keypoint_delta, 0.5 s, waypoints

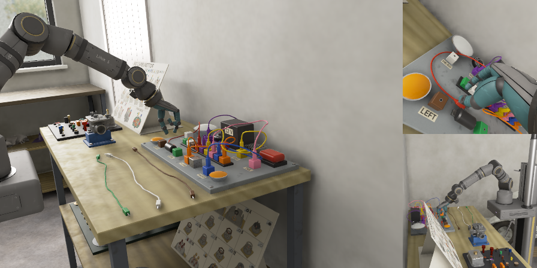R -122 307 1196, 0 100 0, 92 0 39, 7, tips 12 26 105, 13 54 105, 6 37 62. Base. Camera 378, -2 26 96, 100 6 0

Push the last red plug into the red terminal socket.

R502545493496500499504500503t500500500i500501500m500500500 B500500500
